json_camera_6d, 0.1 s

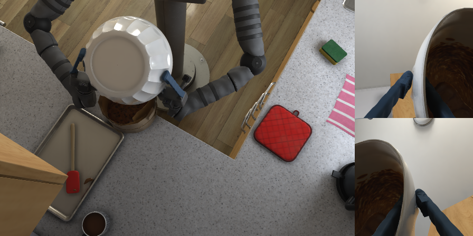R -292 -205 986, 27 -50 -82, -96 -19 -21, 5. L -46 -135 969, -21 -40 -89, -89 -29 34, 6. Camera 2120, 0 -26 -97
{"right": {"position": [-0.292, -0.205, 0.986], "rotation": [0.049, -0.846, 0.530, -0.961, -0.186, -0.207], "gripper": 0.005}, "left": {"position": [-0.046, -0.135, 0.969], "rotation": [0.397, -0.868, 0.299, -0.894, -0.292, 0.340], "gripper": 0.006}}

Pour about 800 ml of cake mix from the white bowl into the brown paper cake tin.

{"right": {"position": [-0.290, -0.205, 0.980], "rotation": [0.036, -0.842, 0.539, -0.957, -0.184, -0.224], "gripper": 0.000}, "left": {"position": [-0.049, -0.138, 0.962], "rotation": [0.421, -0.861, 0.285, -0.882, -0.315, 0.351], "gripper": 0.000}}
